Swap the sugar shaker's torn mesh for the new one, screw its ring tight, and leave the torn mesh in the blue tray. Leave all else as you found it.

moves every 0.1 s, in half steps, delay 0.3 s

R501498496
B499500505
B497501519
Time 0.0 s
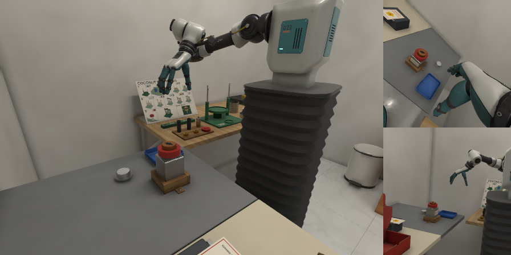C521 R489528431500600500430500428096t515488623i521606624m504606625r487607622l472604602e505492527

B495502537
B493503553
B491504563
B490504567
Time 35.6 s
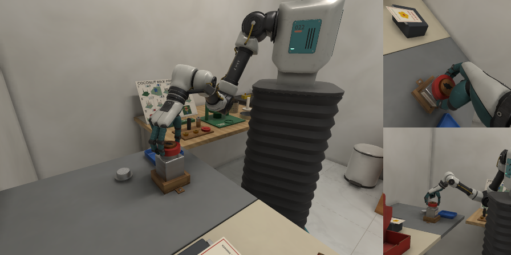C521 R484563380499600500452500412063t515506625i524585625m506585625r490542556l478541551e533546464

R502496502500432498500t500502500i500499500m500499500
R502496502500484498500t500498500i500502500m500502500
R500496502500546500500t500496500i500504500m500504500
R502496502500592500500t500492500i500509500m500509500r500499502l500499501
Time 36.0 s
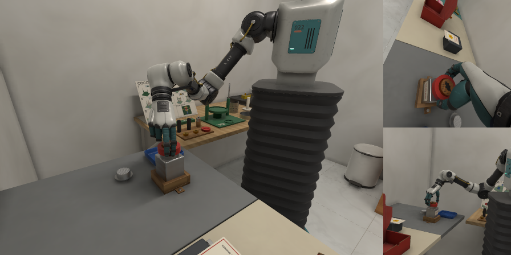C521 R484563380499600500525501403063t515506625i524585626m506585625r489542556l478541551e516536468

R502496502500610500500i500510500m500509500r501497503
R502496500498614500500t500497500i500506500m500506500r500499506l501498505
R502498498500614500500r500499504l501499504
R502498498500614500500i500499500r500500503
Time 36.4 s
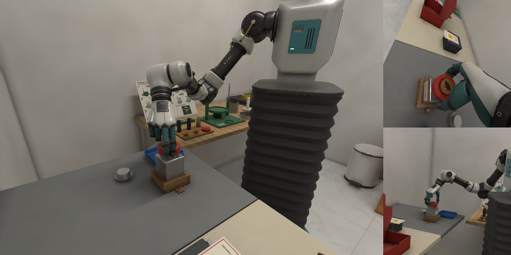C521 R484563380499600500508500400073t515501625i524590626m506590625r490542556l478541551e519537470

R502498500500618500500r500500502l500501503
R502496500502622502500r500500502
R502498500502622502500r500500502l500500502
R502496500502622502500r500500502l500500501
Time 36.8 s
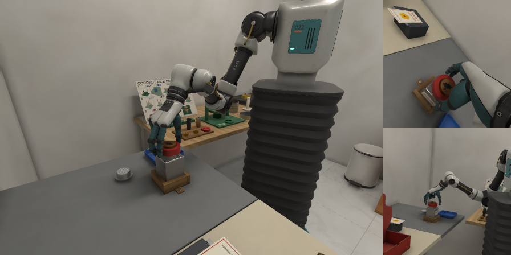C521 R484563380500600499437500422082t515498625i524596626m506596625r490540562l478539555e537547461

R502498500502624500500r500500502
R504496499502622500500t501502500i500498500m500497500r500500502l501499502
R504496499502592502500t501511500i500489500m500488500
R502494500502550502500t500511500
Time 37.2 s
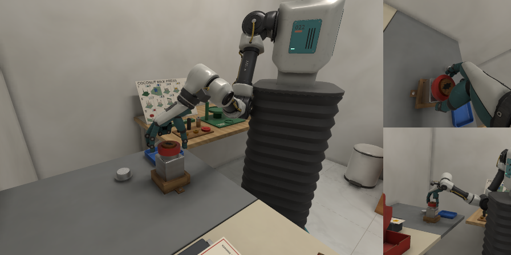C521 R484563380500600499400500493082t514498625i524595626m506596625r490540564l478540558e552547442

R502494502500514500500t500510500i500490500m500489500
R502494502500492500500t500497500i500501500m500500499
R502496502500456500500t501505500i499499500m500498499r500500499l500500499
R504496499500416500500t500513500i499496500m500495499r500500497l500500497
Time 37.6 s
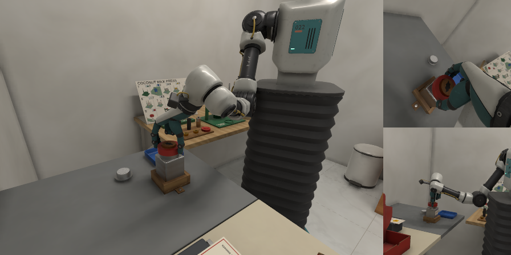C521 R484563380500600500415500553066t515505625i524586626m506587626r490540566l479539560e550540429

R504496501500388500500t500519499i499492499m500492499l501500497
R502496502500378500500m500492499r500500497
R500496502500378502500t499517499i499491500m500490499r500500497l501501497
R500496502500378502500
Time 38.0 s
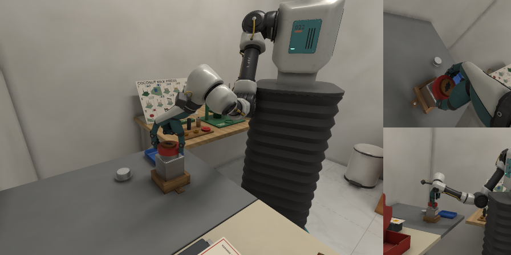C521 R484563380500600500404500529064t516506625i524585626m506586625r490540565l479539559e552543433

R502496500500384500500r500500497l500500498
R502496500500388500500r500500497l500500498
R502496500498388500500
R502496502498390498500t498518499r500501498l500501498
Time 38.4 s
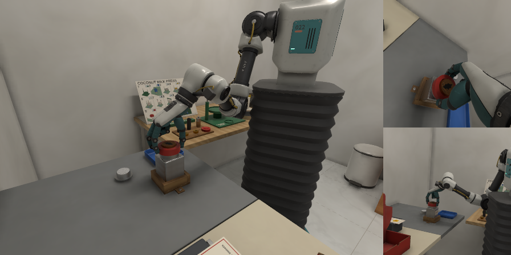C521 R484563380500600501413500450063t516507625i524585626m506585625r490540561l479540555e546549451

R502496502500388498500
R502496500502384500500
R502494500500398500500i500492499r500501499l500501499
R502492500498434498500
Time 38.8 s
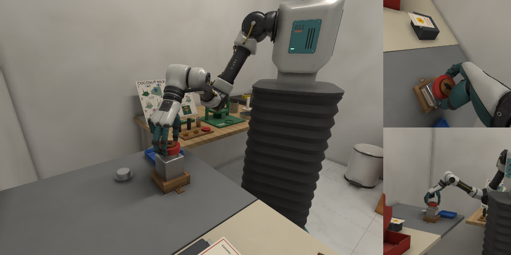C521 R484562380499600500471500404063t516507625i524585626m506585625r490540559l479540553e527543468

R500490500500470498500
Rr499501499
hold
hold
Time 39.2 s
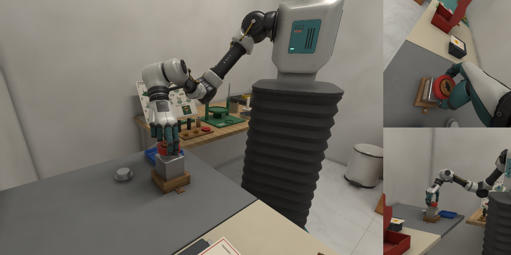C521 R484562380499600500535500406063t515507625i524584625m506585625r490541557l478541552e515534467

R502480502500498500500r500502499
R504462499
R510454490500496500500
R518460476500494500500
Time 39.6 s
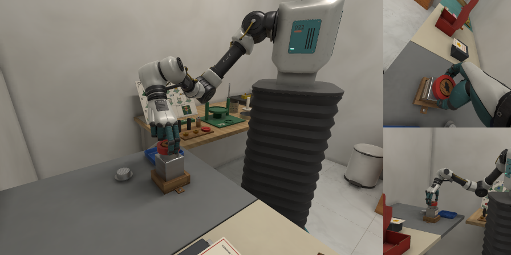C521 R484561380500600500539500408063t514507625i524584625m506585625r490542557l478542551e514534465

R531478451500492500500
R543498430500492500500
R553518416500492500500
R552532414500490500500
